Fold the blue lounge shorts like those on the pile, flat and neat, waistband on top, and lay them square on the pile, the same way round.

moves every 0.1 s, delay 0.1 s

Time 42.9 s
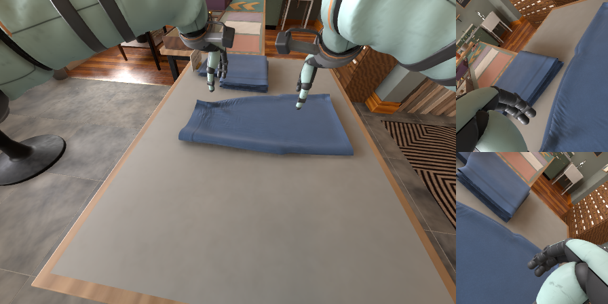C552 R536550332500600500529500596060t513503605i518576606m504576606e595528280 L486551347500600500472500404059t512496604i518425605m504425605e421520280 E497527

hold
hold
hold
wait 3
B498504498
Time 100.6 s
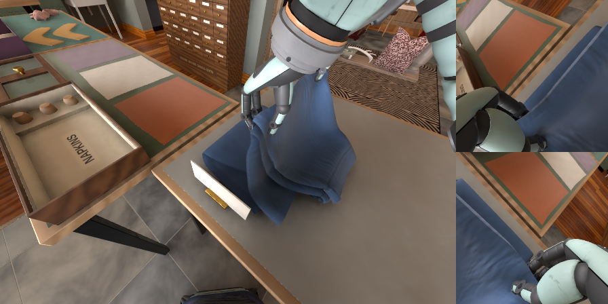C552 R549539334524595478428533561001t522535603i521551606m504546604e593531283 L517543295525594479572467439003t512467604i517451605m504451604e453488262 E495527

hold
hold
hold
hold
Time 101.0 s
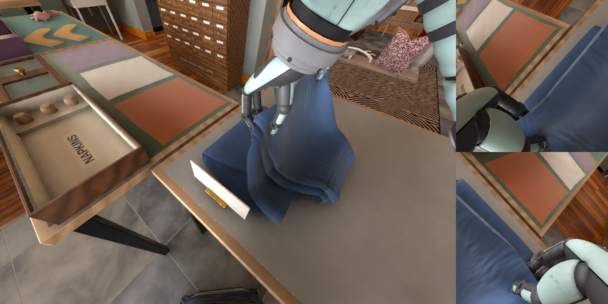C552 R549539334524595478428532561001t522535603i521551606m504546604e592531284 L517543295525595479572467438003t512467604i517451605m504451604e453488262 E495527

R499498498
R498500500500500499500 L498501499
R496504502500500498500 L496504501499500499500
R494506503499500498500 L494506503
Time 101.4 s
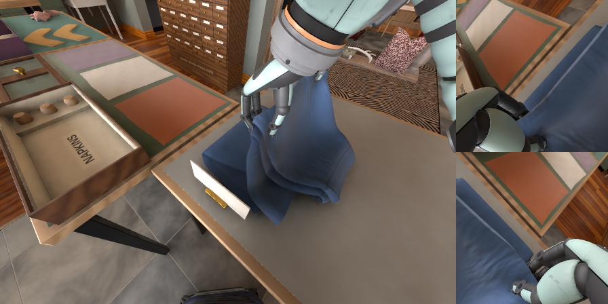C552 R549539335525594478428533561001t522535603i521551606m504546604e592531284 L516544296525594479572467439003t512467604i517451605m504451604e453488262 E495527

R493506503 L494507503499500499500
R494506503499500499500 L494507503499500498500
R494507503499500498500 L494507502
R493508504499500498500 L494507503499500499500
